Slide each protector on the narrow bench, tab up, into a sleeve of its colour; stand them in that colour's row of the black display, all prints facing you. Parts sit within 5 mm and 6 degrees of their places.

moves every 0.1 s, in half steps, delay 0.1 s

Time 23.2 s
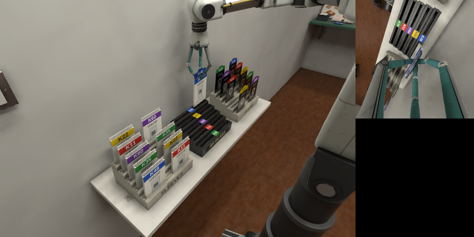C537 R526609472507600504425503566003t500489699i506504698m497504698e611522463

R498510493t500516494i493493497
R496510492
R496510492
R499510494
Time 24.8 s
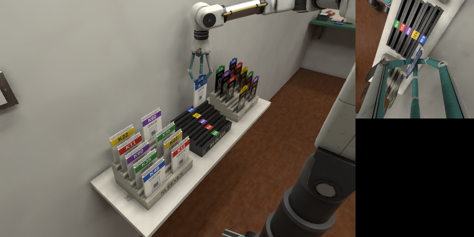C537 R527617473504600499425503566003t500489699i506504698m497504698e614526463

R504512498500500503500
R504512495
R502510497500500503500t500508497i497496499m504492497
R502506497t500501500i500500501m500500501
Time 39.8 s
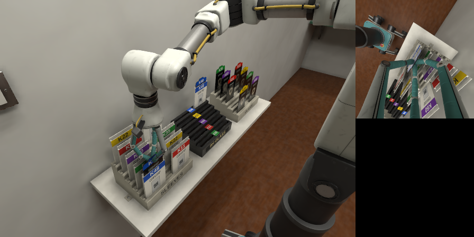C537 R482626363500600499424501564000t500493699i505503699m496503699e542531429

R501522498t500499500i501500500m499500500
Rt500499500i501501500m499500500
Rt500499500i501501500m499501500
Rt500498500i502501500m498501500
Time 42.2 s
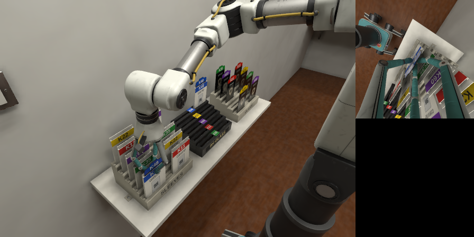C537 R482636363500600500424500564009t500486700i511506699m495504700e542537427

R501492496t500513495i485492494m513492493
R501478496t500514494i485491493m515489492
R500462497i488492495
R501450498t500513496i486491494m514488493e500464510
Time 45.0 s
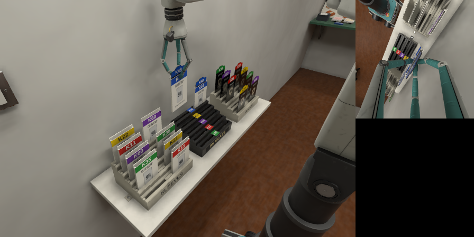C537 R502594440506600503424503564002t500489699i506504698m497504699e587514459

R513586540
R507570518
R504544505
R501524498
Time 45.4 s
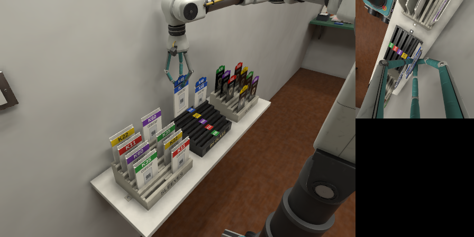C537 R504606446506600504424503564002t500489699i506504698m497504699e589519460

hold
hold
hold
hold
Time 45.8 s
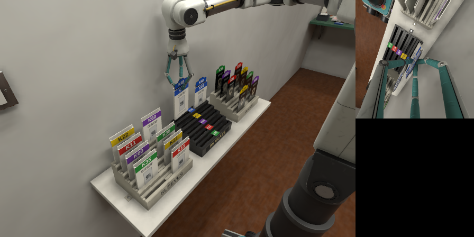C537 R504607446506600504424502564002t500489699i506504698m497504699e588520460

hold
R501502496501504498500
R501506496502506497500
R499510494
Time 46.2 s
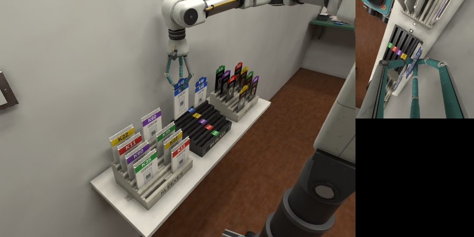C537 R504608446507600504425502566002t500489699i506504698m497504699e588520460

R499510494
R498510493501502498500
R496510492
R498510493
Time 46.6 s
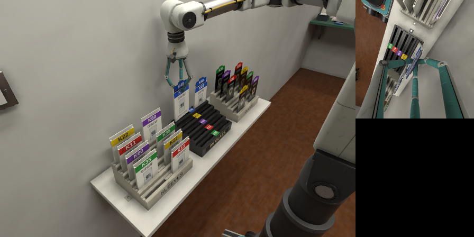C537 R504610445508600505425503567002t500489699i506504698m497504699e587521459

R499510494500500500500
R503510500499500502500
R504510501498500503500
R505510504496500502500m513488493
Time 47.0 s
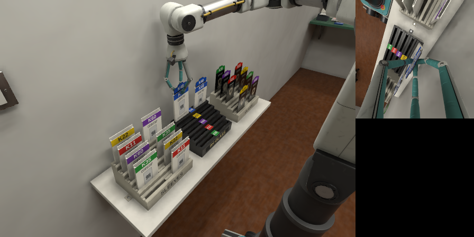C537 R504612445508600504426503567002t500489699i506504698m497504699e587522459

R506510505496500502500
R506510505496500502500
R506510505496500505500
R506510502
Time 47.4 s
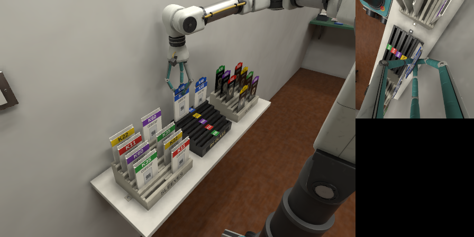C537 R505615447506600501426503567002t500489699i505504698m497503699e589523460

R506510502498500503500
R504510501498500503500
R504512501
R506512499
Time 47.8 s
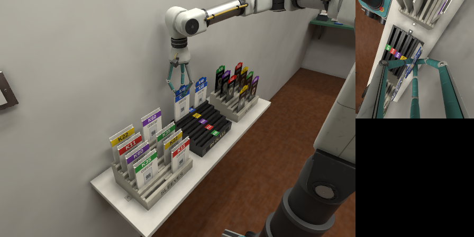C537 R505617447504600500425503567002t500489699i505504698m497503699e591525460

R504512498500500503500
R504512498
R502510497t500510496i491494496m509491495
R502508497t500503499i497498499m503497499
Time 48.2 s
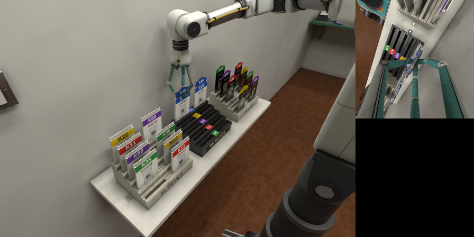C537 R506619447503600500425502567003t500488699i506504698m497504699e592526460

Rt500499500i501500500m499500500
R501502496t500499500i501501500m499501500
Rt500499500i502501500m498501500
Rt500498500i502501500m498501500
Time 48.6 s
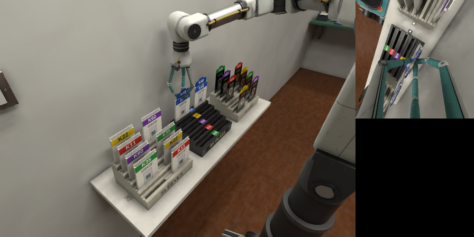C537 R506620447503600500425502567007t500486699i508505698m495505699e592526460

Rt500495500i504502500m493503500
Ri505503501m491504500
Rt500499500i505502501m493503500
hold
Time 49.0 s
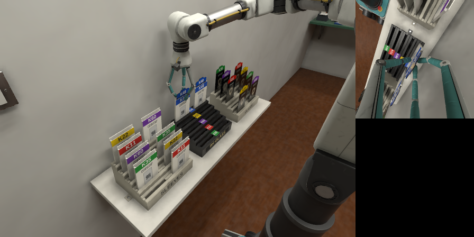C537 R506620447503600500425502567020t500482699i513508699m486509699e592526460

R501494498
R501478498i501501500
R500454497
R500418497e509458504
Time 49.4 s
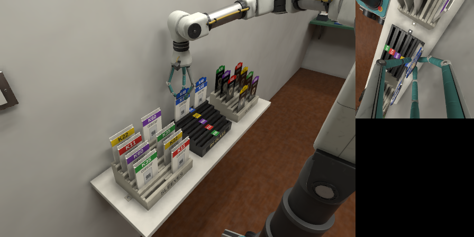C537 R506617447503600500425502567021t500483699i514508699m486509699e593525461

R504392498
R527386510
R556398525498500499500
R589434542497498500500
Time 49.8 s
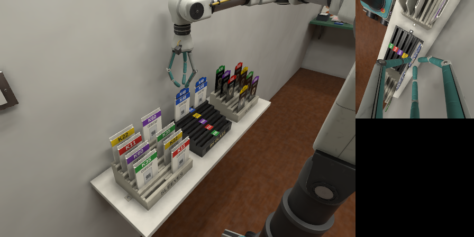C537 R509601449503600500425502567021t500483699i515509699m486509699e597517462

R613470553
R625504559498498499500e628504506
R630522563498498499500e628508499
R629532562497498498500e623510493
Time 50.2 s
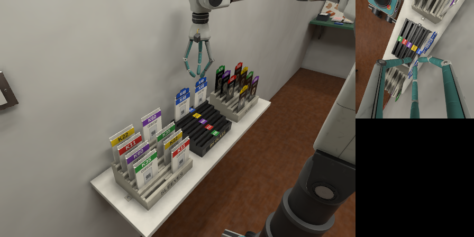C537 R530599460502600499425502566021t500483699i515509699m486509699e617517463

R630538560e624516485
R628540559e620516480
R628540559498498499500e614514475
R628542559
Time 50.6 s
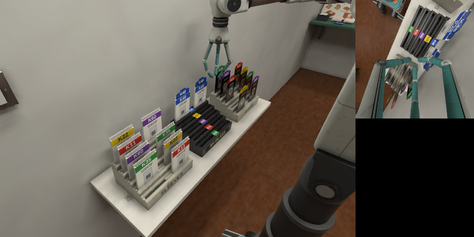C537 R548605469503600498424504565021t500483699i515509699m486509699e637519461

R629542562
R627544561
R625546559
R615548554
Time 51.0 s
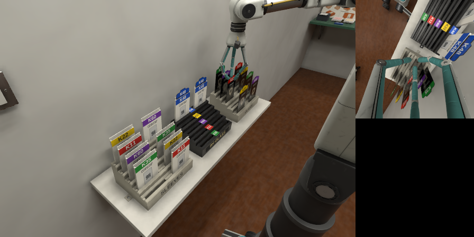C537 R571614480503600497424504565021t500483699i515509699m486509699e653521455

R601546546501498498500
R573542533
R547536521
R523524510
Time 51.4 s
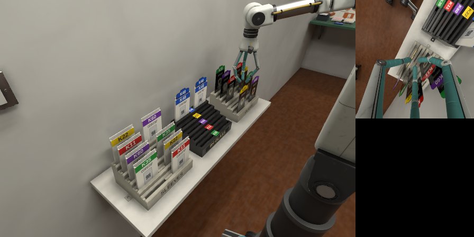C537 R582621486503600497423504564021t500483699i515509699m486509699e661522451

hold
R504502498
hold
hold
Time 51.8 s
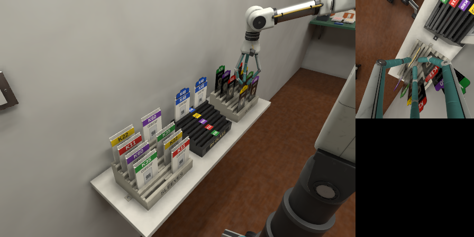C537 R583622486504600497423504564021t500483699i515509699m486509699e661522451

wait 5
R498512496
R498528496498502499500
R499540494
R501538496t500502500i499499500m501498500
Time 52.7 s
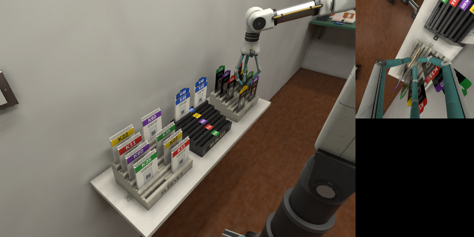C537 R583625486504600497424505564021t500483699i515509699m486509699e660523452

R502528494t500504500i497498500m503497500
Rt500504500
R506504492502500504500t500504500i497498500m504498500
R507500490504500505500t500504500i497498500m504498500
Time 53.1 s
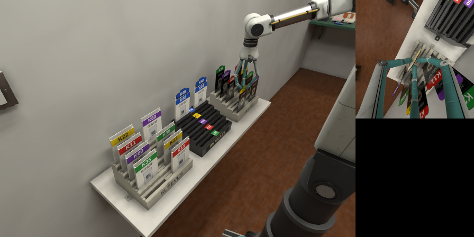C537 R583629486504600497424505565014t500487699i512507699m489506699e659524452

R507498490t500504500i497498500
Rt500504500i497498500m503498500
Rt500504500i497498500m503498500
Rt500499500i497498500m504498500
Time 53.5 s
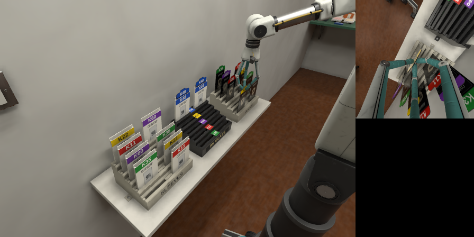C537 R584629485502600498424503565005t500492700i508505699m493504699e661524451

Rt500499500i501500500m504497500
Rm504497500
Rt500505498i496498498m504497498
Rt500511497i488494496m509494495
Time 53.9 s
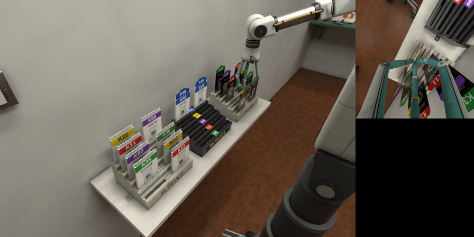C537 R584629485502600498424503565002t500491700i508504699m496503700e661524451

R500490497t500515495i483490493m515491492
R501476498i484491493m516490492
R501460498t500513495i484490493
R501450496
